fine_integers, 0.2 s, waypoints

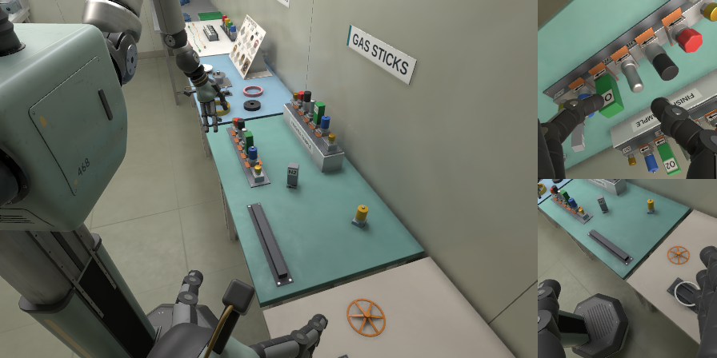R 421 -273 463, 25 77 -58, 91 -39 -13, 126, tips 0 -75 145, 23 74 147, 0 74 147, -23 74 147. L 231 604 214, 35 17 -92, 25 93 27, 44, tips 0 32 145, 23 -96 135, 0 -30 147, -23 -101 131. Base. Camera 450 -425 798, -3 75 -67, 100 4 0
42148,-27269,46257,-20127,-12374,-9251,12610,0,-7530,14509,2303,7363,14674,0,7363,14674,-2303,7363,14674,23104,60369,21425,4202,27579,3273,4428,0,3205,14477,2303,-9585,13494,0,-2993,14658,-2303,-10096,13073,0,0,0

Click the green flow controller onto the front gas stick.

42233,-27311,46216,-20139,-12376,-9245,12610,0,-7528,14510,2303,7360,14675,0,7360,14675,-2303,7360,14675,20823,61043,21552,1056,27859,4907,4472,0,3240,14428,2303,-9927,13221,0,-2991,14632,-2303,-10292,12937,6,2,1
